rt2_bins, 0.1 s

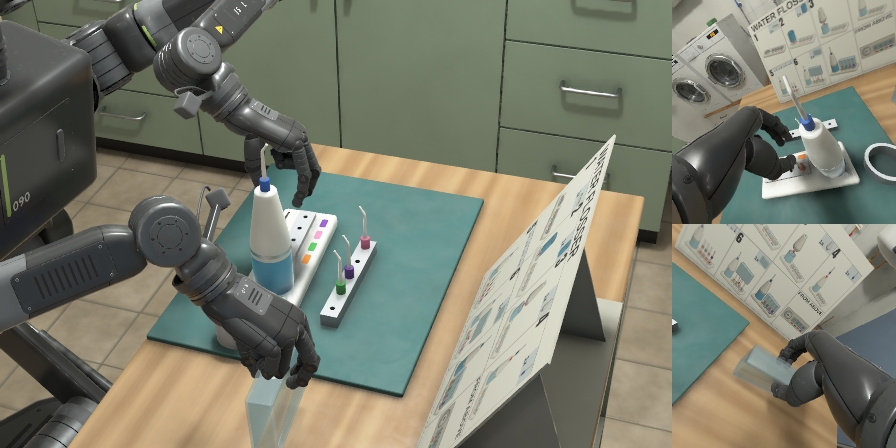R 602 -180 108, 0 0 -100, 98 19 0, 28, tips 14 24 124, 24 67 126, 7 67 126, -10 43 56, -22 42 51. L 464 88 141, 15 -13 -98, -92 -38 -10, 21, tips 15 -29 124, 24 -65 126, 6 -65 126, -10 -39 64, -22 -39 58. Base. Camera 1083 -901 954, -39 70 -60, 89 45 -4

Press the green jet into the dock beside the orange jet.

0 128 128 128 128 128 128 220 129 129 128 128 128 128 128 128 128 128 128 128 128 128 128 132 127 130 127 128 106 200 128 128 128 128 128 128 128 128 128 128 128 129 128 128 129 128 128 128
